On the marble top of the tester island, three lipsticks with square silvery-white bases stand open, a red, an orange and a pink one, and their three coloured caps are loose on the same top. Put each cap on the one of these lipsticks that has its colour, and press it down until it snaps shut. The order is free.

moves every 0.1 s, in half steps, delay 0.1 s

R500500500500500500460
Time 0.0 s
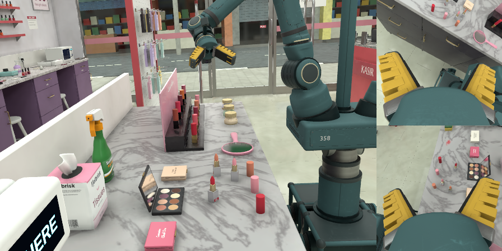C517 R514536514517553417402498479087e577468569 L640530467426566486472488595087e714470544

R508514488502504501460
R522538471504508499460
R534558454504512499460
R538570445504514499471
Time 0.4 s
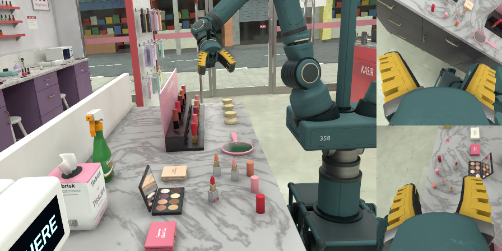C517 R517541510514554417401499483053e578468569 L640530467426566486472488595087e714470544

R539578443506516500500
R538580445506516500500
R538584447506516500500
R535586448506516500500
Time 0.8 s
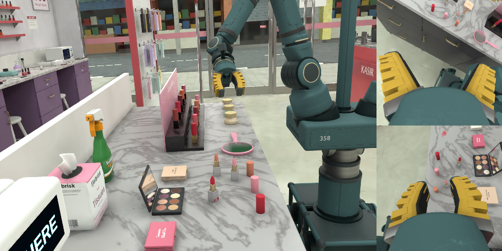C517 R525558498505557418400500494037e574468568 L640530467426566486472488595087e714470544

R530588453506516500500
R530592453504514499500
R527594456504514499500
R522594463506514500500
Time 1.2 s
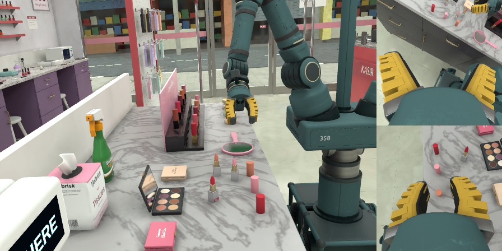C517 R532577487496560420400500505037e561473561 L640530467426566486472488595087e714470544

R518584470506512502500
R513566479504508501500
R506540489502506501500
R501516496
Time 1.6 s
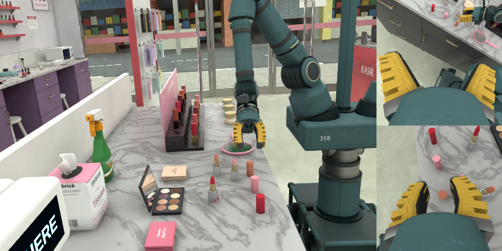C517 R535593482491563423401500512037e547482549 L639530467426566486472488595087e714470544

hold
hold
hold
hold
R498520499
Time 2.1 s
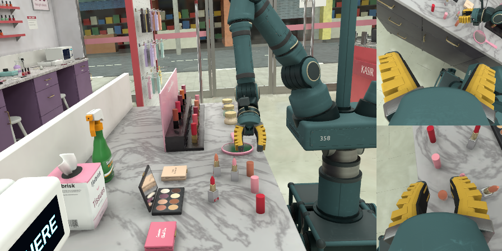C517 R535594481490563423401500513037e545484547 L639530467426566486472488595087e714470544

R498542499e463534478
R499552497e456542473
R496546499
R500540500
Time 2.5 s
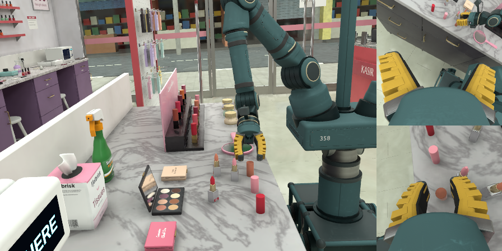C517 R535602481490563423401500513037e539489543 L639530467426566486472488595087e714470544

R500532500
R501518498
R500506500
hold
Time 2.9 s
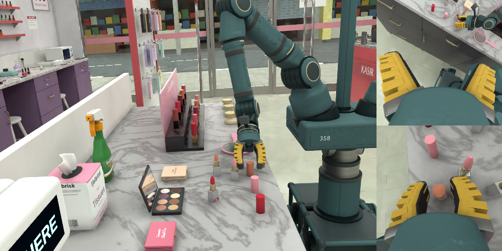C517 R535608481490563423401500513037e534495539 L639530467426566486472488595087e714470544

R500500500500500500463
hold
hold
hold
hold
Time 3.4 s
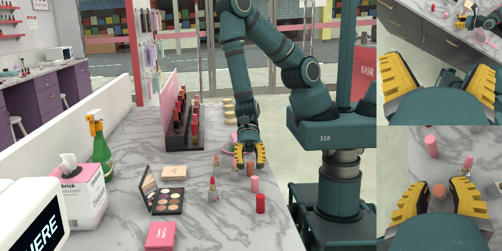C517 R535608481490563423401500513026e534495539 L639530467426566486472488595087e714470544

hold
R500502500
hold
hold
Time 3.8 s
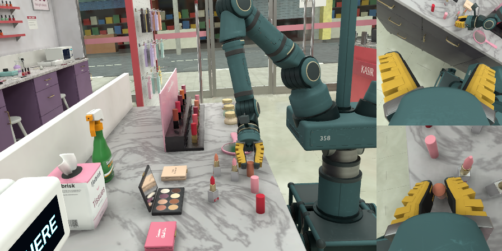C517 R535607481490563423401500513017e534495539 L640530467426566486472488595087e714470544

R500474506
R500444513
R489420515500502500500
R470418509500504500500
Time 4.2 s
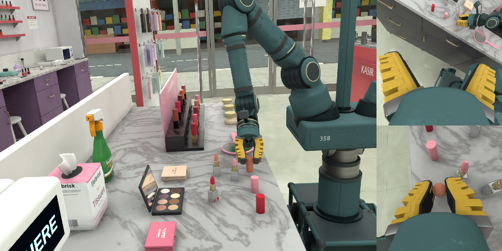C517 R535602482490563423401500513017e539490543 L639530467426566487472488595087e714470544

R441438494500504500500
R418462480500506500500
R412480474500506500500
R416486473500506500500
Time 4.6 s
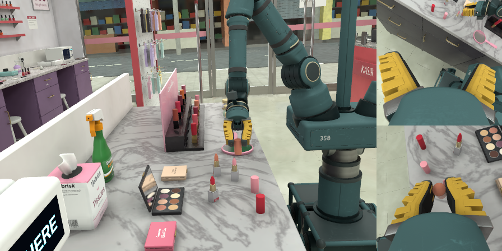C517 R524589482487563423401500516017e547481551 L640530467426566486472488595087e714470544

R433490479
R456494486500504500500
R477496493
hold
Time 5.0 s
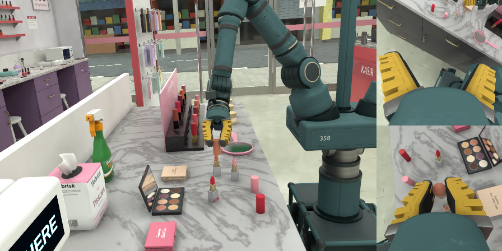C517 R510587477485563424402500519017e544484550 L639530467426566486472488595087e714470544

hold
hold
R506500521
R510502541499500502500
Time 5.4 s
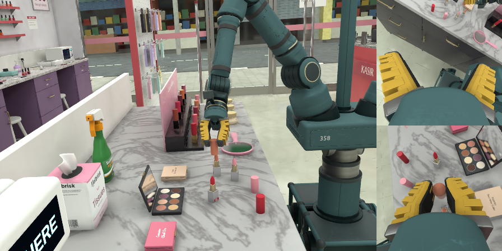C517 R509586477485563424402500520017e544484550 L639530467426566486472488595087e714470544

R509504543
R504510533
R501522517
R501534504
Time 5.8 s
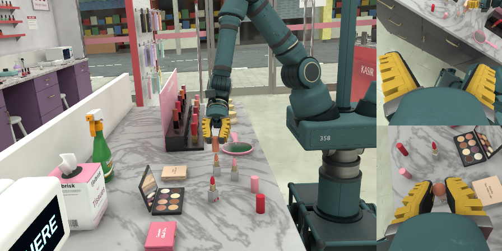C517 R510588485484563424402499520017e545482552 L640530467426566486472488595087e714470544

R502536501
R500528500
R500516500
R500508500
